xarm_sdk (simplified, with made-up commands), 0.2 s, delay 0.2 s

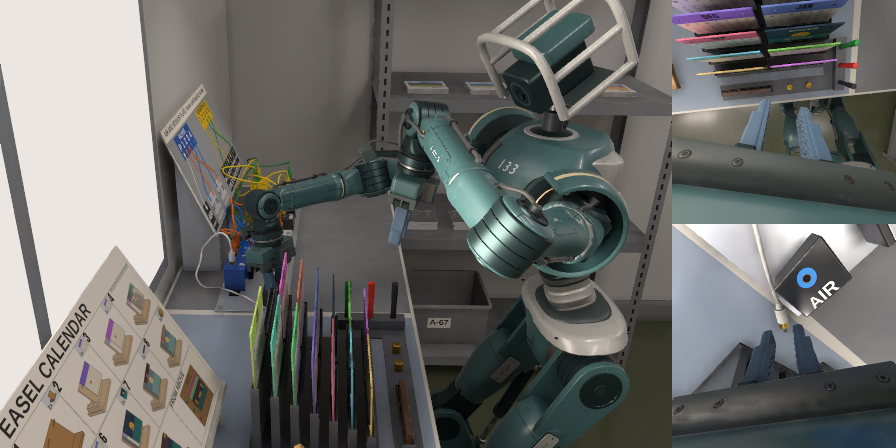R 561 -66 58, -15 12 -98, -59 -81 -1, 22. L 333 167 318, 17 -6 -98, -34 -94 0, 32. Base. Camera 472 1217 807, -3 -91 -41, -100 2 2
right.set_servo_cartesian([561.3, -66.0, 58.2, -179.3, 11.0, -36.2])
right.set_gripper_position(168)
left.set_servo_cartesian([332.6, 166.8, 317.6, -179.9, -10.3, -20.0])
left.set_gripper_position(246)
base.move(0.0, 0.0, 0.0)

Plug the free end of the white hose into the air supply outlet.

right.set_servo_cartesian([562.9, -65.5, 24.8, -179.3, 6.8, -37.7])
